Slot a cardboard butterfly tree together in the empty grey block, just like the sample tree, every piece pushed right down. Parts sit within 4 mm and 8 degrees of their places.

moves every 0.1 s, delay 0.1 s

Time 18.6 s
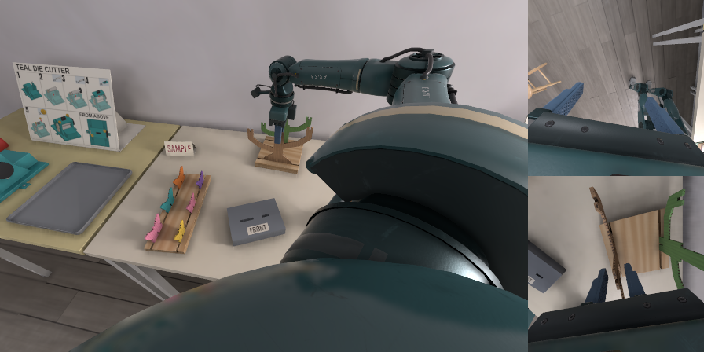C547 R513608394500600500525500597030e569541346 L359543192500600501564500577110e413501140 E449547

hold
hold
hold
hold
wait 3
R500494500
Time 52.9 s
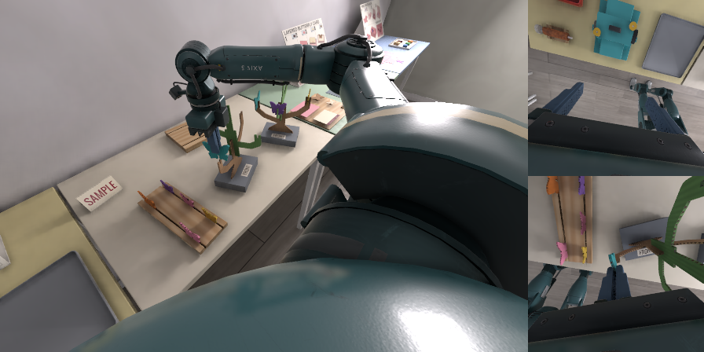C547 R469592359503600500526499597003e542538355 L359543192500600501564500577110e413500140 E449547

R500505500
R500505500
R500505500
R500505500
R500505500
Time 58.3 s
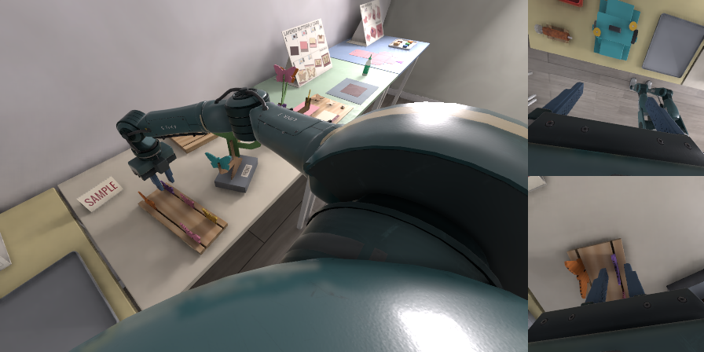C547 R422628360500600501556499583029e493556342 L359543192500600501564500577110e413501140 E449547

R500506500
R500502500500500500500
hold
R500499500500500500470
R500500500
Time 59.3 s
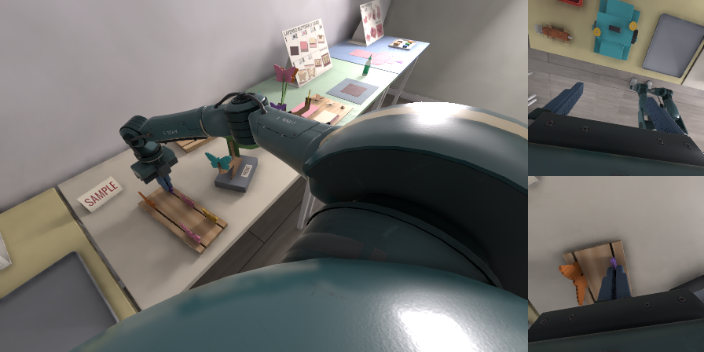C547 R422631360500600501557499582004e493557342 L359543192500600501564500577110e413501140 E449547

hold
R500493500
R501485500500502500500
R501476500500507500500
R502469499500512500500
R505459499500515499500
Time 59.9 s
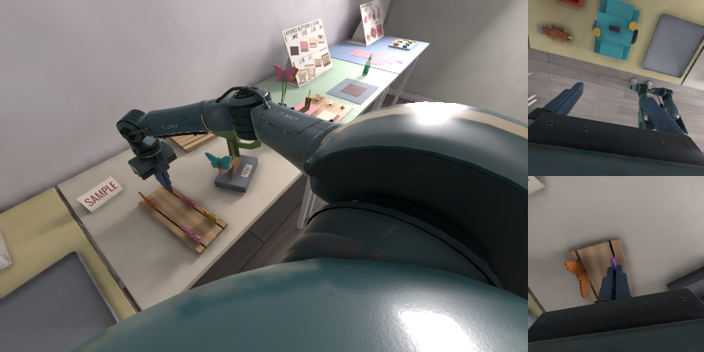C547 R423626360500600501560499580003e494554343 L359543192500600501564500577110e413501140 E449547

R510453498499515499500
R516450496499515499500
R523452496500515499500
R529455497500515499500
R535460498499515499500
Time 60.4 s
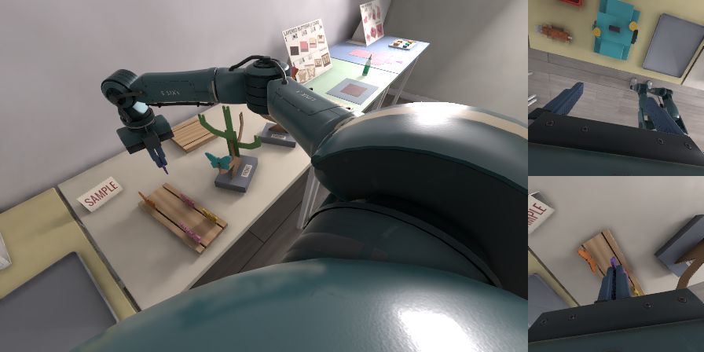C547 R429602358501600501580498560003e503543349 L359543192500600501564500577110e413501140 E449547

R540466499499515499500
R544470501500515499500
R547476504500515499500
R549480507499515499500e545491504
R550485511499515499500e546493501
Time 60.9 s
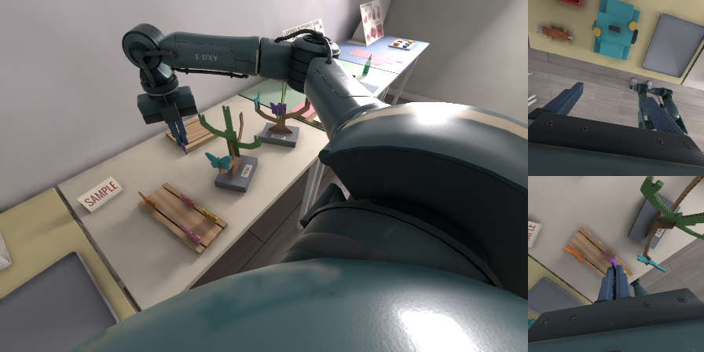C547 R448585358502600501592498538003e524536355 L359543192500600501564500577110e413501140 E449547

R551489514500515499500e547496498
R551493517500515499500
R550496519500515499500
R547500522499515499500
R543503524500515499500
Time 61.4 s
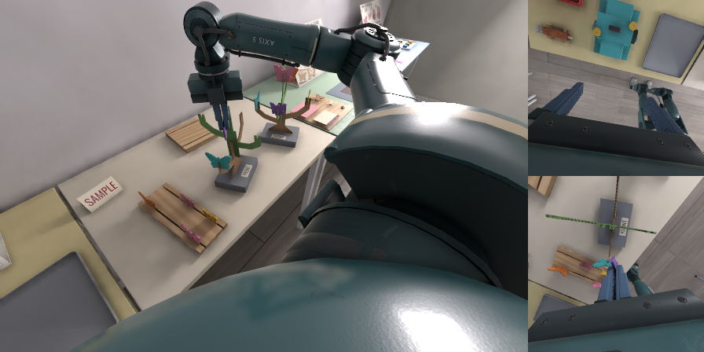C547 R477578366502600500600497509003e549535353 L359543192500600501564500577110e413501140 E449547

R536507523500515499500
R528509519500515499500
R517511513500515499500
R508511508501514499500
R503507504501509499500
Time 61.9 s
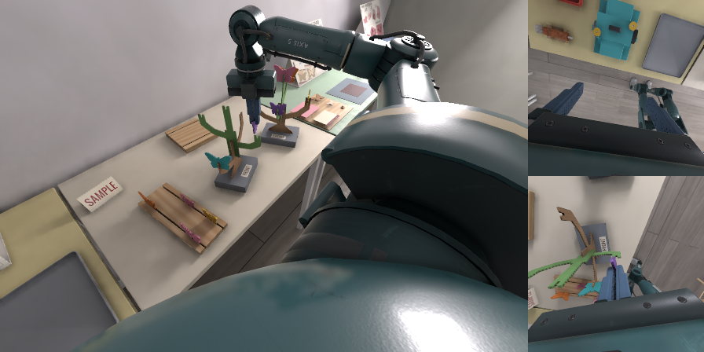C547 R494582376504600499598496481003e561536350 L359543192500600501564500577110e413501140 E449547

hold
hold
hold
R500501499
R500503499
R500505500500499500500
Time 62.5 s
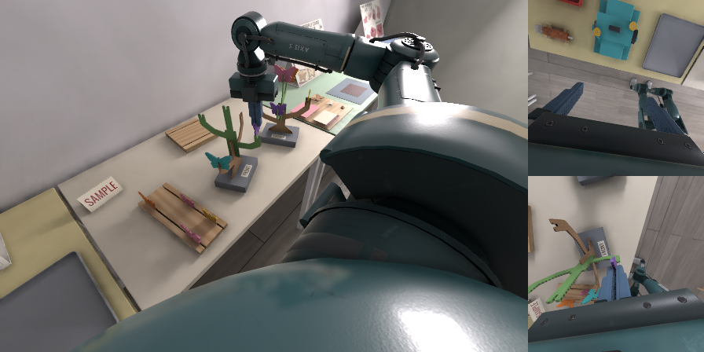C547 R495584377504600500596496473003e562537349 L359543192500600501564500577110e413501140 E449547

R499505500
R499505500
R500505500
R500505500
R500505500
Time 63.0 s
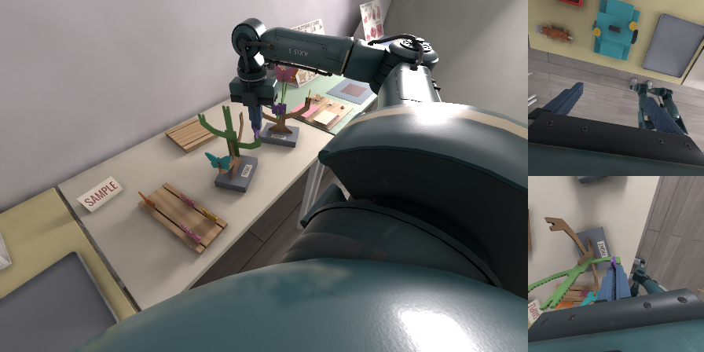C547 R495586377505600500596496474003e562537349 L359543192500600501564500577110e413501140 E449547

R500505500
R500505500
R501505500
R501506500
R500506500
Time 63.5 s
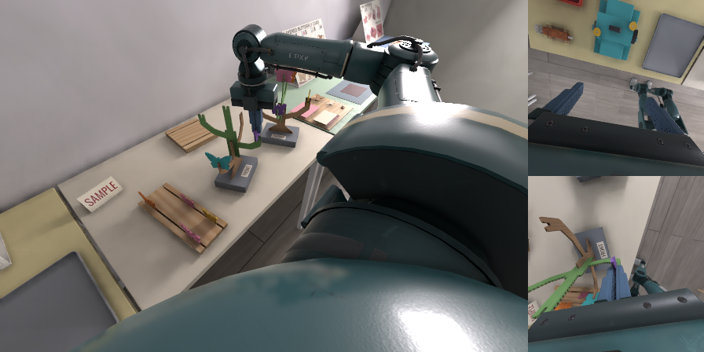C547 R495589377505600500596496474003e562538349 L359543192500600501564500577110e413501140 E449547

R500505500
R500505500
R500505500
R500505500
R500504500
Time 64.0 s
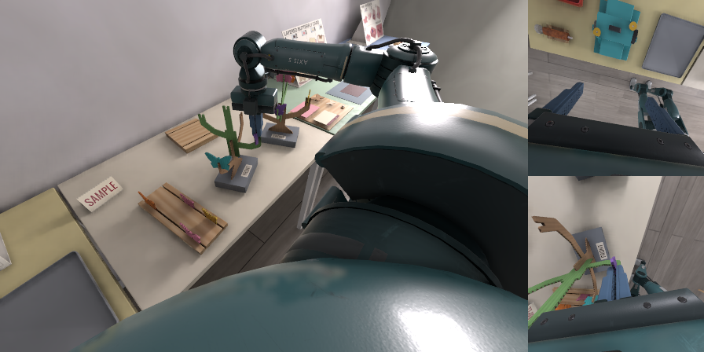C547 R495592377504600500596496474003e562538349 L359543192500600501564500577110e413501140 E449547

hold
R500499500
hold
hold
hold
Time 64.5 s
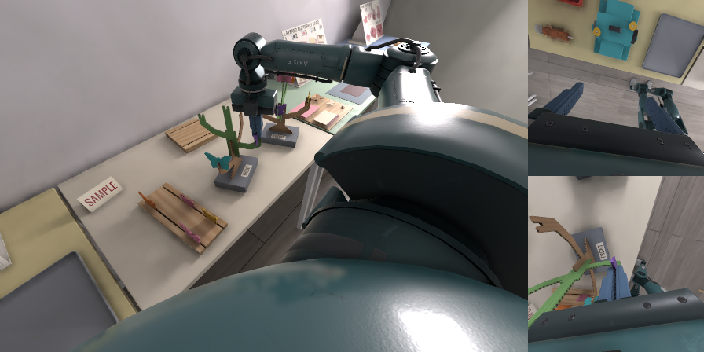C547 R495593377504600500596496474003e562539349 L359543192500600501564500577110e413501140 E449547

R500499500500500500526
hold
R500500500
hold
hold
hold
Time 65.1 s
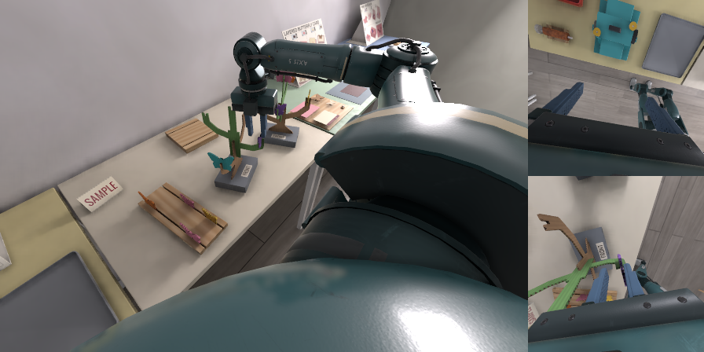C547 R495592377504600500596496474028e562539349 L359543192500600501564500577110e413501140 E449547

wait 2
R500493500
R500485498500498500500
R499477490500491500500
R498475480499485500500
R494485468499483500500
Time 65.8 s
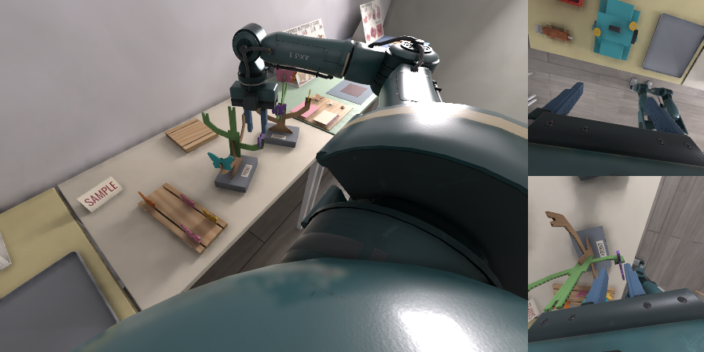C547 R496588376505600500597495476029e563538349 L359543192500600501564500577110e413501140 E449547

R490499460499482500500
R485510457499481501500
R481517460499482501500e491499504 Le500501500
R478522462499482500500
R476523466499482500500
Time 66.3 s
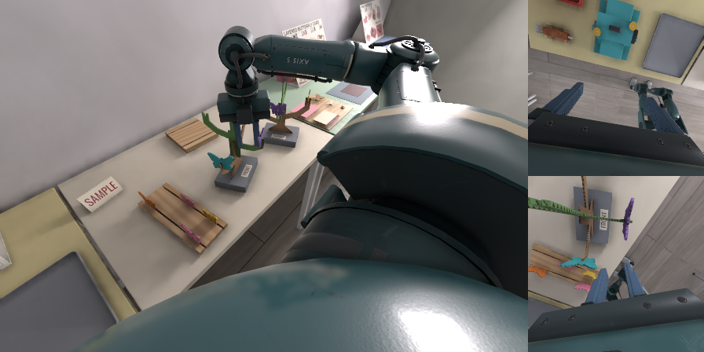C547 R489587356504600500599496513029e561537350 L359543192500600501564500577110e412501140 E449547

R474526469499482501500
R473528473500482501500
R472530476500482501500
R471532478499482501500
R471534483499482501500
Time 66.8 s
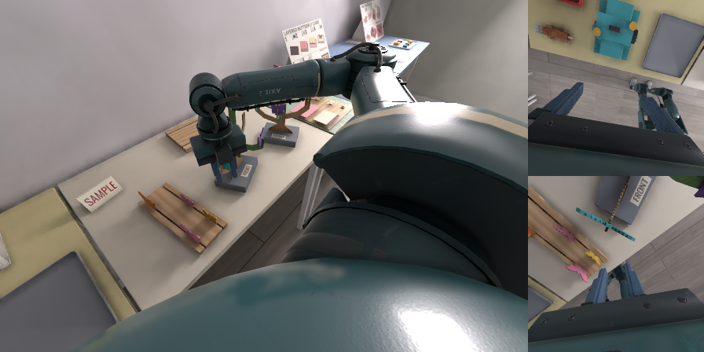C547 R475601340503600501589497545029e547541354 L359543192500600501564500577110e413501140 E449547

R474536486499482501500
R479535490500482502500
R485531494500482502500e483511499
R492525498500482502500e490506499
R496517500500483501500
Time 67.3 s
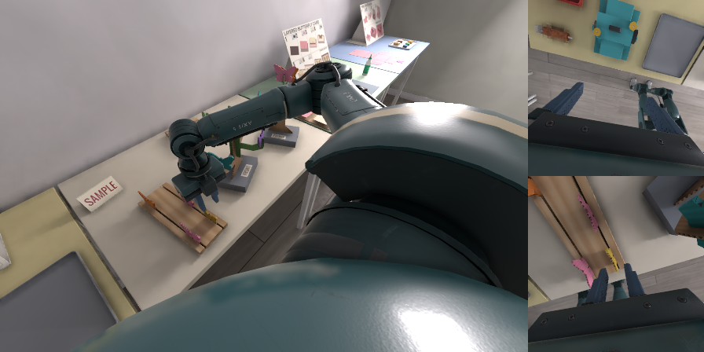C547 R463619333501600500569499572029e532548355 L359543192500600501564500577110e413501140 E449547

R499509500500489501500
hold
hold
hold
R499503499
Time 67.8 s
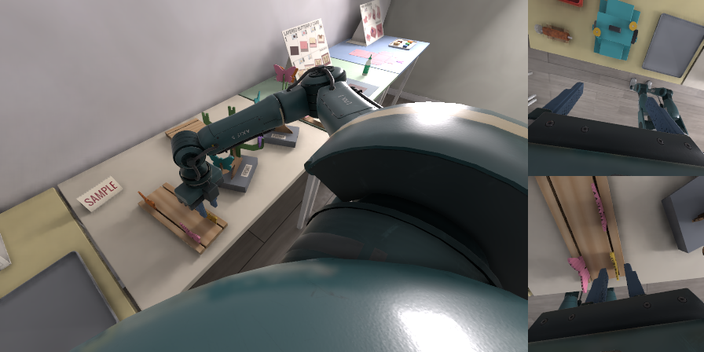C547 R462624333500600501557499582029e531550354 L359543192500600501564500577110e413501140 E449547

R499507499
R499511499
R499513499
R500513500
R500510500
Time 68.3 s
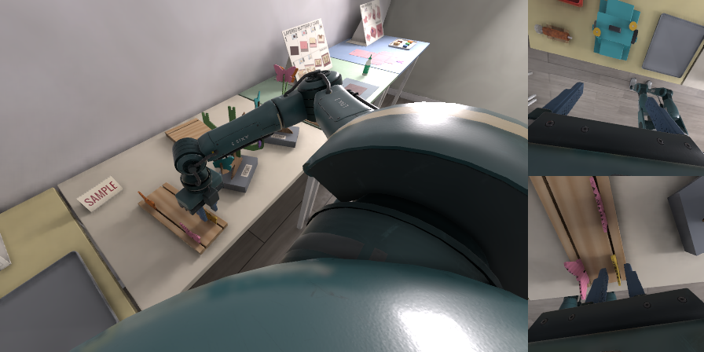C547 R461628333500600501557499582029e530551354 L359543192500600501564500577110e413501140 E449547

R500505500
R500502500
hold
R500500500500500500470
hold
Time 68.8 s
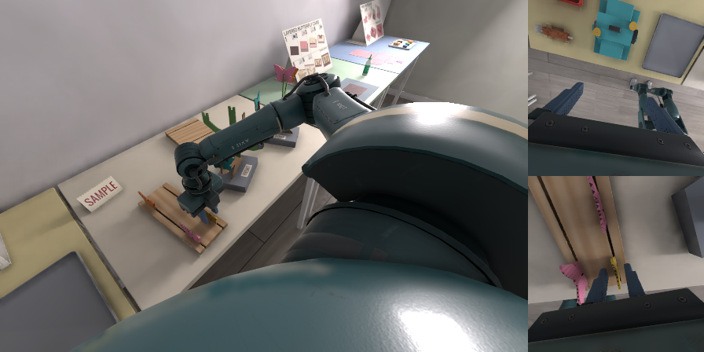C547 R461631333500600501557499582028e529553354 L359543192500600501564500577110e413501140 E449547

hold
hold
hold
hold
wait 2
R500493500
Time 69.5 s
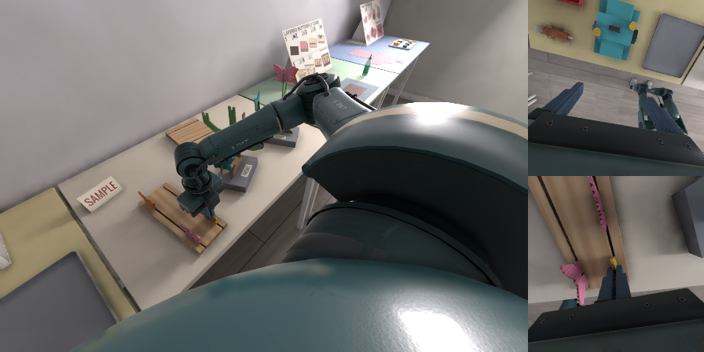C547 R461631333500600501557499582003e529553354 L359543192500600501564500577110e413501140 E449547

R501485500
R501476501500498500500
R503468501499497499500
R506459503500496499500
R511453506500496499500
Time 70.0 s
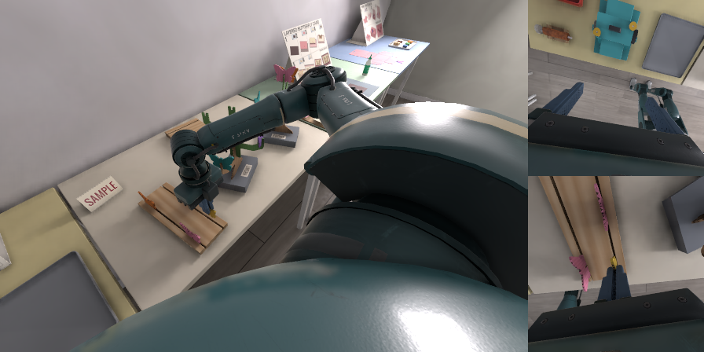C547 R462621333500600500555500584003e531549354 L359543192500600501564500577110e413501140 E449547

R516451510500496499500
R520452514499496499500
R523456518499496499500e528481498
R525459522500496499500
R526462527500496499500
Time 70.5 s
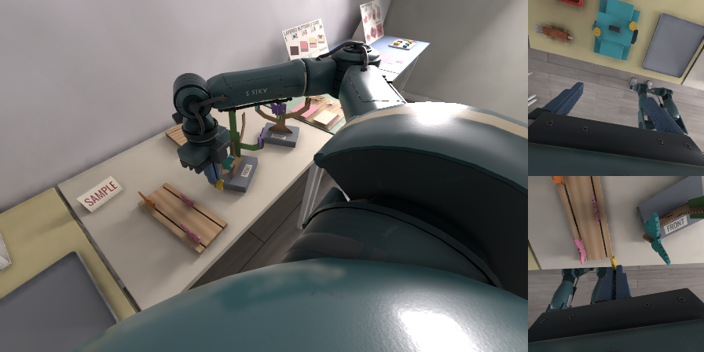C547 R471596339501600500548500588003e543539354 L359543192500600501564500577110e413501140 E449547

R526466531500497499500
R525469537500497499500
R523472540500496499500
R520476544500496499500
R516480547500496499500
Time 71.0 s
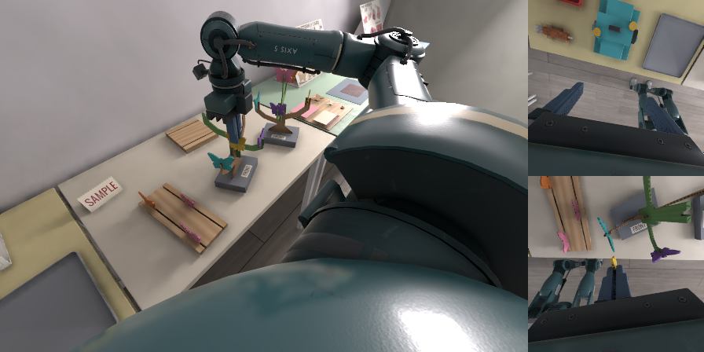C547 R484578356502600499542500591003e557535351 L359544192500600501564500577110e412501140 E449547

R510485551500496499500
R504489553500496500500
R498494553501497500500
R492499553501496499500e471494507
R487506551501496499500e463493508
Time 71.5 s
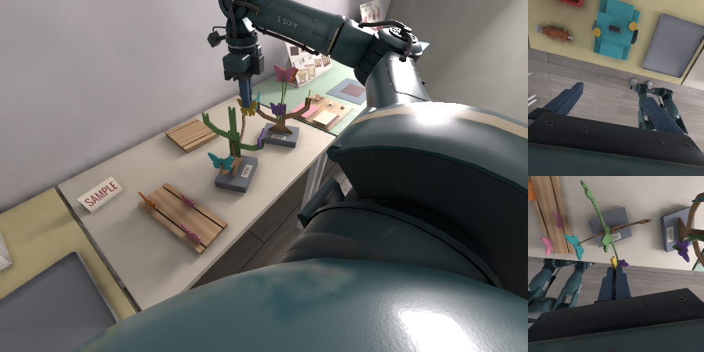C547 R489571383502600498536501593003e553534352 L359543192500600501564500577110e412501140 E449547

R484512546501496500500
R485518536501496500500
R487522525501496499500
R492521514501496499500
R495517506501497500500
